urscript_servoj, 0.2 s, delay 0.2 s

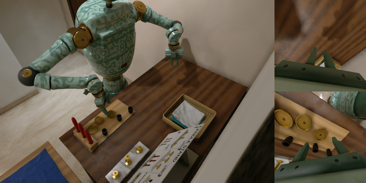R joints 17 82 -42 139 77 -74 38, 310 -302 87, 17 15 -97, -65 76 0, 78. L joints 60 46 -55 124 108 -132 50, 438 205 179, 19 1 -98, 87 46 18, 24. Torso joints 314. Base. Camera 897 -651 897, -48 50 -72, 74 67 -2
servoj([0.3030, 1.4383, -0.7331, 2.4261, 1.3378, -1.2935, 0.6633]) # right
rq_move(75) # right
servoj([1.0464, 0.7970, -0.9591, 2.1690, 1.8920, -2.2960, 0.8691]) # left
rq_move(199) # left
set_torso([0.314])
set_base([0.000, 0.000, 0.0000])

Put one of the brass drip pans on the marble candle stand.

servoj([0.2973, 1.3709, -0.7513, 2.3837, 1.2995, -1.3165, 0.6593]) # right
